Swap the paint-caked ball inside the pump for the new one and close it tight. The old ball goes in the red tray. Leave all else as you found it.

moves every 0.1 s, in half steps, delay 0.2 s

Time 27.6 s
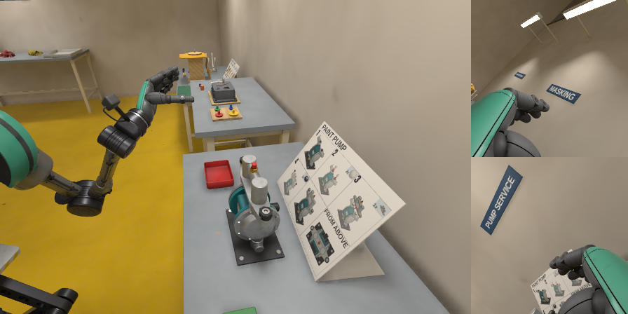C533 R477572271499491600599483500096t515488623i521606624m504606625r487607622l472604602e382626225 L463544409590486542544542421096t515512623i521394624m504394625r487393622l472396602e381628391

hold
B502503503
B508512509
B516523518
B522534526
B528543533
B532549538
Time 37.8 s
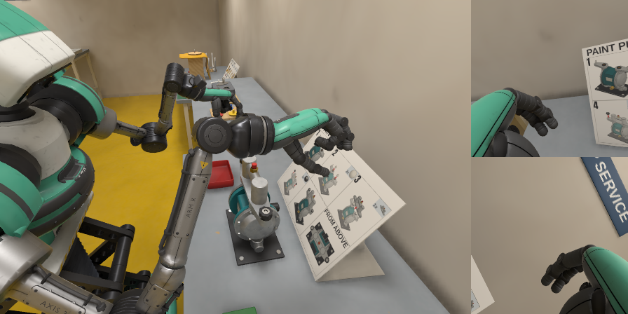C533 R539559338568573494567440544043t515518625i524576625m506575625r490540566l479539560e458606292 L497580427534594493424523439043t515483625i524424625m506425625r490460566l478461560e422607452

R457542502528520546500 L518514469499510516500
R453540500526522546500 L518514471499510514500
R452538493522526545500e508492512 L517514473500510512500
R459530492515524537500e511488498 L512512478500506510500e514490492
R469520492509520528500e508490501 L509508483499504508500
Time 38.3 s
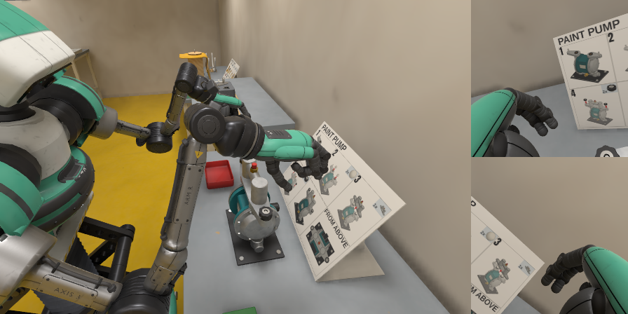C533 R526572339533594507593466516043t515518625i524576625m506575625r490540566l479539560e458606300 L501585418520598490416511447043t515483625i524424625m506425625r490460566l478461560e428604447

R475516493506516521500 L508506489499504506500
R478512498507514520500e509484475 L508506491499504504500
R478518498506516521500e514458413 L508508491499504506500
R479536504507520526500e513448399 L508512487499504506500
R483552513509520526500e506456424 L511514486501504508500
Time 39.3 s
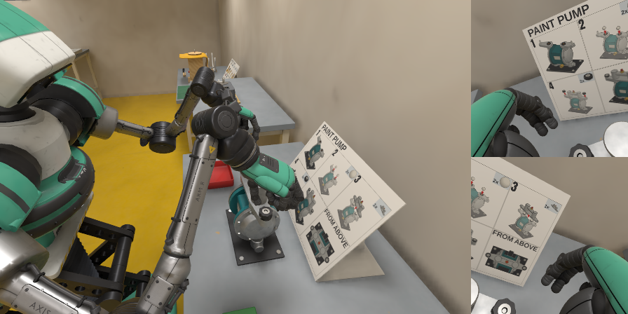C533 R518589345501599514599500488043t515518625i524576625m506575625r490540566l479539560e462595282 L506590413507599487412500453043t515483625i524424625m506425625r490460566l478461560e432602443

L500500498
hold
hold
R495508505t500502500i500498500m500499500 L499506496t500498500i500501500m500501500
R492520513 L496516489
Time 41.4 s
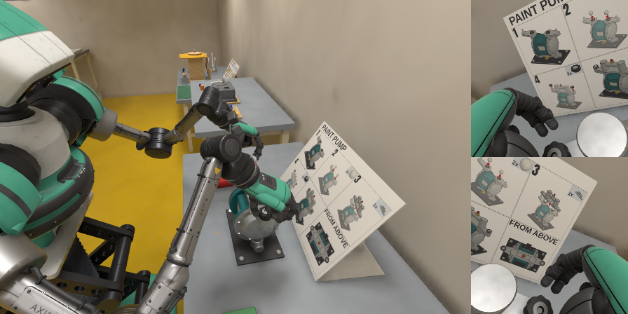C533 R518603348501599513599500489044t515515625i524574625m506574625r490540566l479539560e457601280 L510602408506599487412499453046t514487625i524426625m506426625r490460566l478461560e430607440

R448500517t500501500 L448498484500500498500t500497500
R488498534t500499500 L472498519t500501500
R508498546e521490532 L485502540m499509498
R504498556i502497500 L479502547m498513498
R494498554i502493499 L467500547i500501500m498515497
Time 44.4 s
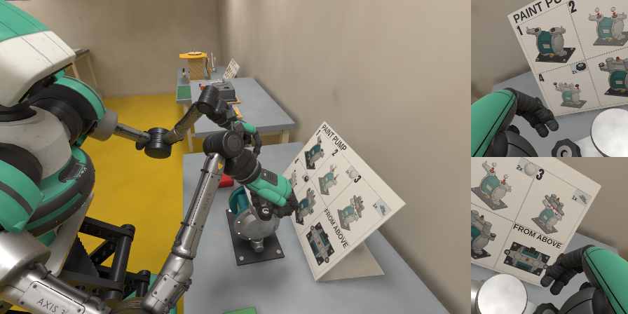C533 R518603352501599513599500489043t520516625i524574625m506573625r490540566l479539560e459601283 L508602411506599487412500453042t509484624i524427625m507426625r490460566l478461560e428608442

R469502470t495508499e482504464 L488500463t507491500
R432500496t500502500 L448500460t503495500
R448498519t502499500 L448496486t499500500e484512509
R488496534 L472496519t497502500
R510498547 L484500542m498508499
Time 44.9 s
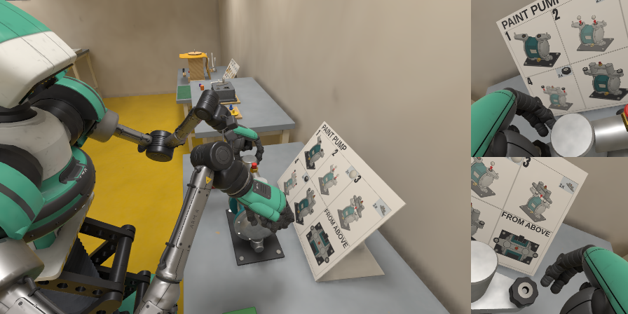C533 R510604345502599514599500489037t513522624i524574625m507574625r490540566l479539560e455602276 L504602401507599487411500454039t518478624i524426625m507422626r490460566l478461560e429609439

R506498556i501497500 L479502549m497512498
R494498554i501493500 L469500547m497515497
R492496545i501492500 L468500543i498506499m498514497
R525496519m500492499 L510498536i498511499m499506498
R561498491i500500499m500490499 L556498529i499511499m500498501
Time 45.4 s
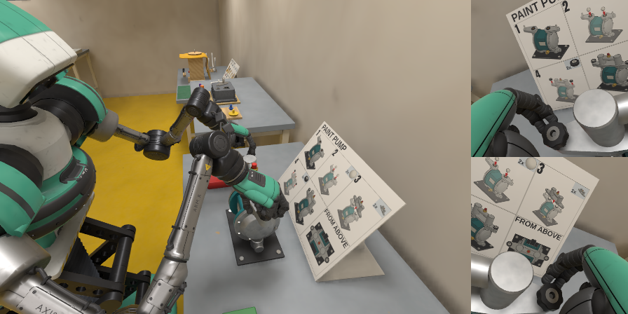C533 R512603356501599513599500488043t515520625i524574626m506582626r490540566l479539560e459601286 L500602410507599487412500453042t515480624i525417626m506428625r490460566l478461560e423611445

R550500473i499502500 L557500502i500502500m501495501
R514502470m500499500 L531500473i500499500
R492500468m500501500 L512498466
R492500464t494504499m500502500 L511498465t505498500i500498500
R504500456t493505499 L520498467t508496500
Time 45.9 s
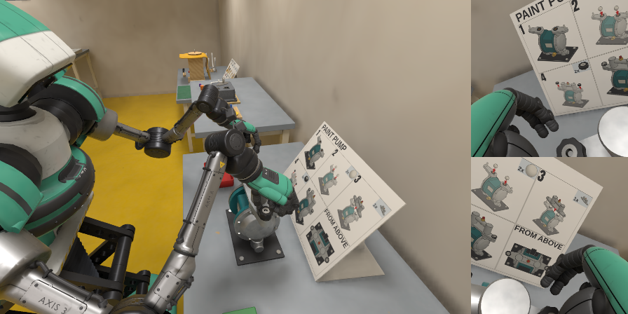C533 R519603354501599514599500489041t520517625i523574626m506572625r490540566l479539560e459600284 L508602412506599487412500453040t509483624i524428625m506427625r490460566l478461560e428608443

R506500456t493506499 L522500468t509494500
R469502472t496508499e482504466 L488500463t507491500
R432500496t500502500e480510474 L448500460t502495500
R448496519t502499500e494508499 L446496486t499500500
R488496534 L472496519t498502500
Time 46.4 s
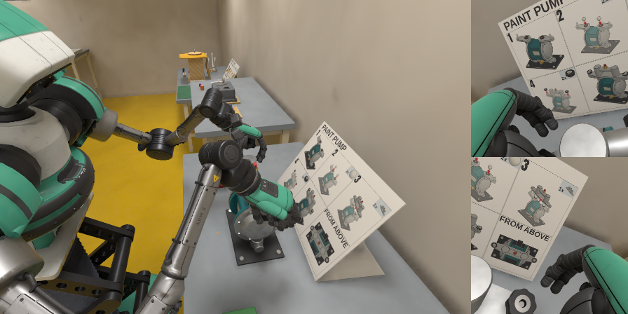C533 R514604345502599514599500489037t512522624i523574626m506574625r490540566l479539560e455601276 L508602403506599488412500453037t518479624i524426625m507426625r490460566l478461560e430608438

R509500540 L490500535t498502500m498508499
R509500540t501499500 L492500535m497512498
R511498526i502494499 L501500529m497514497
R519496508i502492499 L513500519t499500500m497515497
R514496499i501494499 L513498508i499503500m498511497
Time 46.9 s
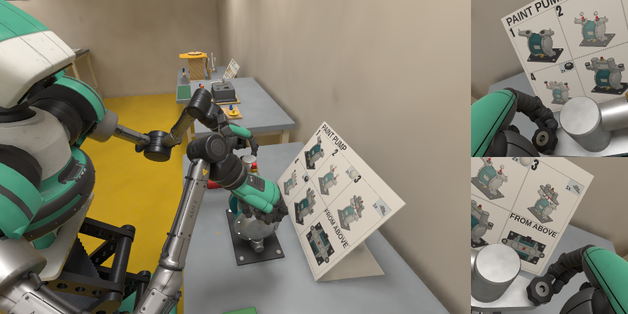C533 R513603351501599513599500488042t515520624i523579626m506575625r490540566l479539560e458601282 L503602406507599487411500454043t516480624i524423625m507419626r490460566l478461560e427609441

hold
R502500498i499501500 Lm500504499
Lm500502500
R502500498 L502498500
R513500496 L513500506m501500501
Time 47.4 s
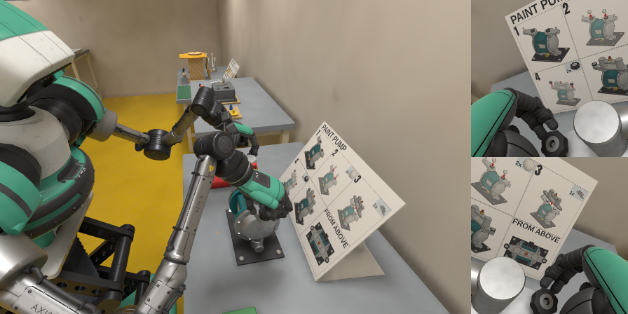C533 R515603352501599514599500489038t515520624i524572625m506574625r490540566l479539560e458601282 L505602408507599488412500453036t515480624i523426625m505431624r490460566l478461560e427609442

R526498493i500501500 L527500509m501499501
R523498474 L533500496m501496501
R508498457 L527500476m501496501
R468500464t499508500 L488500457t502492499m501496500e506500487
R433502490 L449498454t502491499
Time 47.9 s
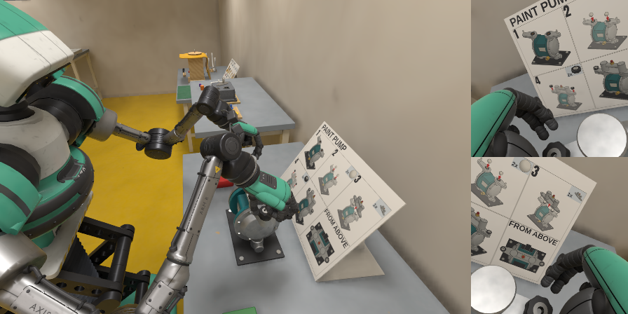C533 R518603348501599513599500489045t516514625i524574625m506574625r490540566l479539560e458600279 L510602408506599487412500453044t513487625i523426625m506429625r490460566l478461560e430607439

R448498517t500501500 L450498485t501497500m500499500
R487498536 L472498521t500500501
R508500546 L484502542m498507499
R504498554i502497500 L479502549t500501500m497511498
R494498554i502493500 L467502547m497514497
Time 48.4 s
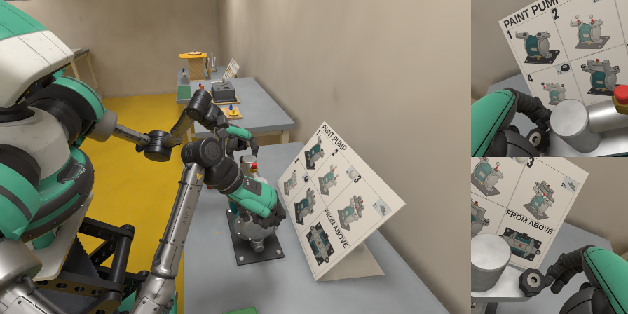C533 R511603348502599514599500487041t515520624i522578625m506574625r490540566l479539560e457602280 L503601403507599488411501454043t515479625i523426625m509416627r490460566l478461560e427609441

R492496545i501492500 L468500543m498513497
R525496521i500496500m500493499e514488515 L510498536i498511499m499505499
R561498491i499500500m500490498 L556498529i499510499m500498501
R550500473i499502500 L557500500i500502500m501496501
R514500470m500499500 L531500473i501499500m501496501
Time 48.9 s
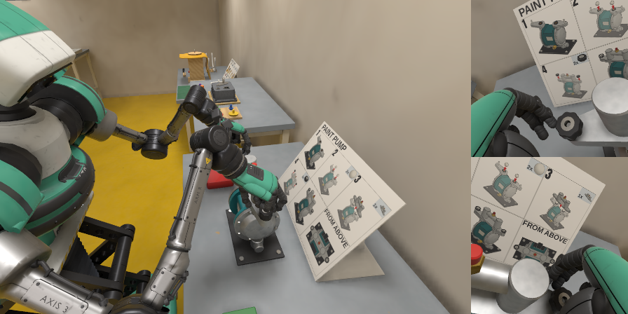C533 R515603357502599513599500489038t515520624i524572625m506575626r490540566l479539560e461599287 L502602415507599488412500453036t515480624i523427625m505431624r490460566l478461560e425609445

R492500468i500501500m500501501 L512498466i501498500
R490498464t495504500m500502501 L511498465
R502500456t493505499 L520498467t508496500i500499500
R504502454t493507499 L522500468t509494500
R471502472t494508499 L489500461t508491500
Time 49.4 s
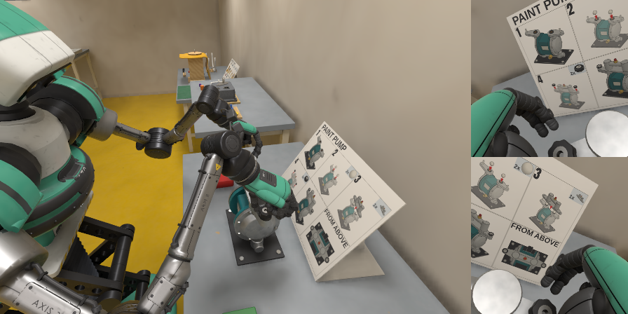C533 R518603350502599513599500489044t518515625i523574626m506573626r490540566l479539560e458600281 L508602409506599487412500453044t509486624i524427625m506426625r490460566l478461560e430607440

R432502496t499503500 L448498460
R446496519t502499501 L448498486t499499500
R486496534 L472498519t497502500
R510498547t502498500 L485500540t497502500m498507498e482500529
R508498556 L479502549m497512497
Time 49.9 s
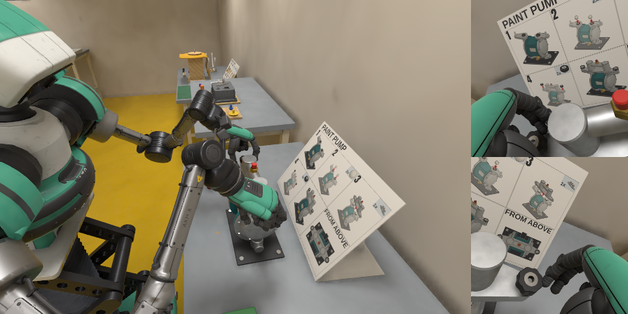C533 R510603346502599513599500488039t513521625i522575626m506574626r490540566l479539560e456602278 L503601401507599487411501454041t517478624i524426625m509418627r490460566l478461560e428610439

R494498556i502494500 L469500549m497515497
R492496545i501493499 L468500543m498514497
R525496519m501493498 L510498536i497510499m500505499
R561498491i500500499m500490498e512482500 L556498529i498511499m501498501
R550500473i500501500 L557500502i499503500m501495502
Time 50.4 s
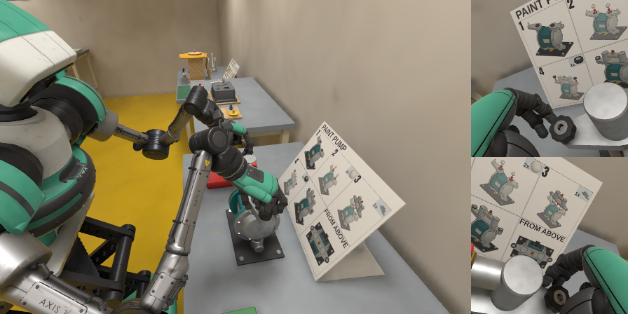C533 R512603358501599513599500489042t515520624i524573625m506580627r490540566l479539560e460600287 L499602413507599488412500453038t515480624i524423625m505431624r490460566l478461560e423610446

R514502468m500499500 L531500473i501499500
R492500468i500501501m500501501 L512498466
R492498464t495504499m500502500 L511498465
R502500458t493506499 L520498467t508496500
R504502456 L522500468t509494500
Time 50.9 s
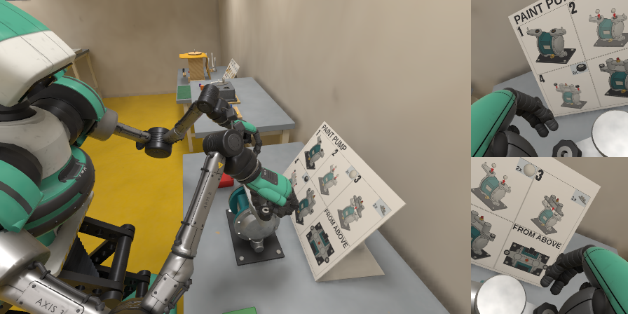C533 R518603352502599513599500489043t520515625i524574625m506573625r490540566l479539560e459599282 L508601411506599487412500453042t509484624i524427625m506426626r490460566l478461560e429607442

R471502472t495508499 L489500461t508491500
R434500496t500502500 L448498460t503495500
R448496519t502499500 L448498486t499499500
R486496534 L472498519t497502500
R510500547 L484500542m498507498
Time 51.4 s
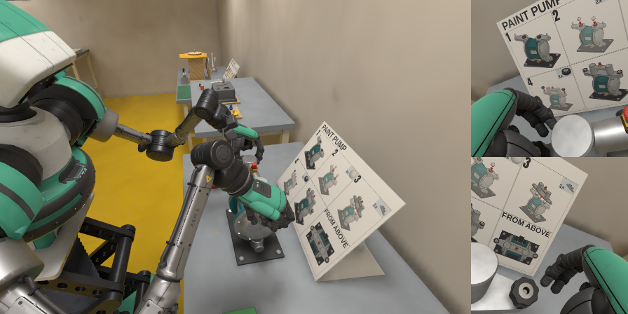C533 R511603345502599514599500489037t513522624i524574626m506574625r490540566l479539560e456602277 L505601401507599487411500454039t518478624i524426625m507423626r490460566l478461560e429609438

R506500554i501496499 L481502549m497512497
R494498556i501493499 L469500549m497515497
R492496545t500500501i500492499 L468500543i498505500m498514497
R525496519m501492499 L510498536i497510500m499506499
R563498491i500501500m500490499e512480500 L556498529i498509500m500498501e521476506
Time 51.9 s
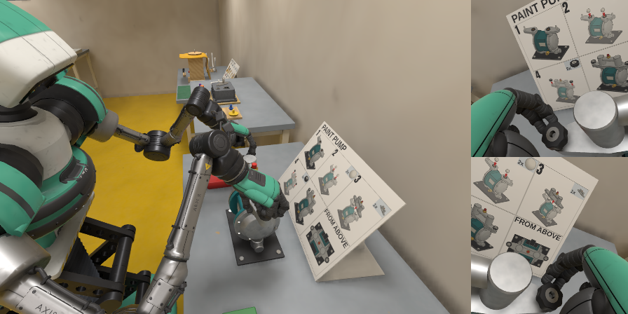C533 R512603356501599513599500488043t515520624i524574625m506582626r490540566l479539560e460601286 L500602411507599488412501453042t515480624i526418626m506428625r490460566l478461560e423611444

R552500473 L557500500i500502500m501495501
R514502470m499500500 L531502475i500499500
R491500470t498502499m500502500 L510498469
R491498474 L503498472t504497500i500499500
R488500488t496506499 L494500479t505495500
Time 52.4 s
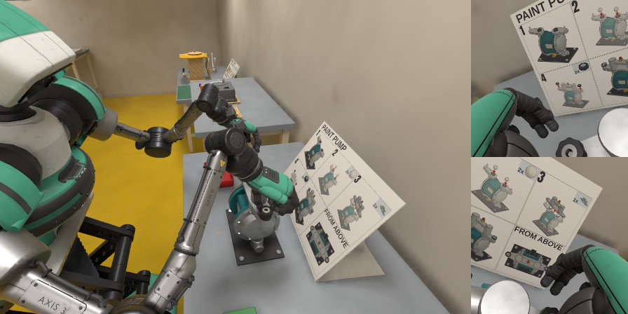C533 R519603354501599514599500489042t519516625i524574625m506572625r490540566l479539560e460599283 L508601412506599487412500453042t511484624i523427625m506427625r490460566l478461560e428607443

R482502501t497507499 L484502485t504494500
R482502507500500500500 L485500495t502496500
Rt500502500 L492498501t500499500
Rt501499500 Lt499501500
Rt502498500
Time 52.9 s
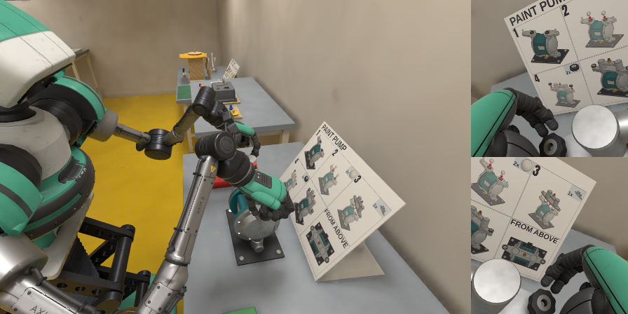C533 R515603351502599514599500489037t513522624i524574625m506574625r490540566l479539560e459600282 L505601408507599488412500453037t516479624i523427625m506427625r490460566l478461560e428608442

Rt501502500i500498500m500497500 Lt499497500i500503500m500502500
Rt501508500i500492500m500492500 Lt499491500i500509500m500508500
Rt500505500i500494500m500494500 L498500500t500497500i500503500m500503501
Rt501507499m500497499r500500499l500500499 Lt501492498i500504499m500504499r500500499l500500499
Rt501516496i499494498m500495497r500500497l500500498 Lt502483495i499508497m500507497r500500497l501500497
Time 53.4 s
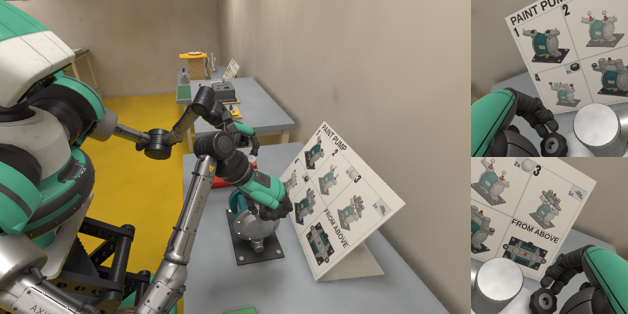C533 R515603351502599514599500489030t515525624i524570625m506569625r490540566l479539560e459600282 L505601408507599488412500453029t515475625i523431626m506430625r490460566l478461560e428608442

Rt502526492i498489497m499490496l500500497 Lt502473491i498514496m499512495
Rt502525491i498488496m499489496r500500497 Lm500512495r500500497
R500500500500496500500t503526491i498486496m499488496r500500497l501501497 L500500500500496500500i498514496m500513495r500500497l501500497
R500500500500490500500m500488496 L500500500500490500500
R500498500500474500500i499485496r500500497l501501498 L498498500500474500500t502475491m500513496r500500497
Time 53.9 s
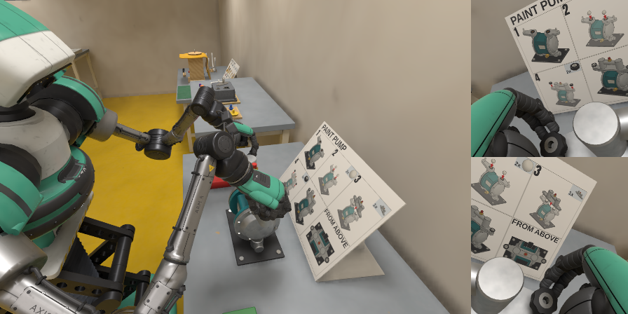C533 R515603352502599514599500489025t515528624i523569625m506567624r491540563l479539557e459600282 L505601408507599488412500453025t515472624i523432625m506431624r490460563l479461557e428608441

R502496500500458500500r500500497l500500498 L499494496500458498500r500500497l500500498e525458521
R502496500502448500500 L501494496502450498500e535392576
R500496500502446500500i498486496r499501497l500500498 L500496502502446498500r499499497l500500498e539348588
R500496500502446500500 L499496506500444500500e534344557
R502498500502446500500 L499496506498444500500e530360524
